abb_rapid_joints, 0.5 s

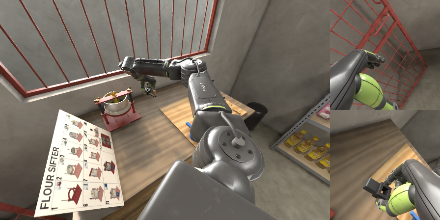R joints 97 59 -101 73 60 -97 107, 518 -537 222, 0 1 -100, -8 -100 -1, 12, tips 15 27 124, 15 65 125, 7 44 63, -10 42 56, -22 41 51. L joints 83 77 -38 125 83 -106 51, 375 343 415, 1 0 -100, -98 -17 -1, 96, tips 15 12 123, 21 -106 124, 4 -106 125, -13 -107 122, -28 -104 102. Torso joints 465. Base. Head -56 42. Camera 70 -70 640, 42 -61 -67, -82 -57 0
T_ROB_R: MoveAbsJ [96.5,58.7,-101.3,72.5,60.0,-97.0,107.1], vmax, fine, tool0;
T_ROB_R: g_MoveTo 12.2;
T_ROB_R: Set_thumb [14.7,27.5,124.3];
T_ROB_R: Set_index [15.0,64.9,125.3];
T_ROB_R: Set_middle [6.9,44.5,63.2];
T_ROB_R: Set_ring [-10.1,42.4,56.1];
T_ROB_R: Set_little [-21.8,41.3,50.8];
T_ROB_L: MoveAbsJ [83.3,76.8,-38.4,125.3,82.8,-106.1,51.0], vmax, fine, tool0;
T_ROB_L: g_MoveTo 96.0;
T_ROB_L: Set_thumb [15.0,12.0,123.1];
T_ROB_L: Set_index [21.1,-105.7,124.2];
T_ROB_L: Set_middle [4.0,-106.2,125.3];
T_ROB_L: Set_ring [-12.5,-106.9,121.5];
T_ROB_L: Set_little [-28.1,-104.4,102.2];
Set_torso [464.6];
Set_base [0.0,0.0,0.0];
Set_head [-55.6,42.0];

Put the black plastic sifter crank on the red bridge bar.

T_ROB_R: MoveAbsJ [99.8,46.6,-98.2,64.5,59.8,-93.0,90.2], vmax, fine, tool0;
T_ROB_R: g_MoveTo 0.0;
T_ROB_R: Set_thumb [17.0,44.9,119.5];
T_ROB_R: Set_index [18.1,48.7,119.8];
T_ROB_R: Set_middle [6.9,44.5,63.1];
T_ROB_R: Set_ring [-10.6,41.9,56.7];
T_ROB_R: Set_little [-21.4,41.3,50.8];
T_ROB_L: MoveAbsJ [83.5,76.7,-38.3,125.1,82.9,-106.4,50.8], vmax, fine, tool0;
Set_torso [463.5];
Set_base [0.1,0.0,0.0];
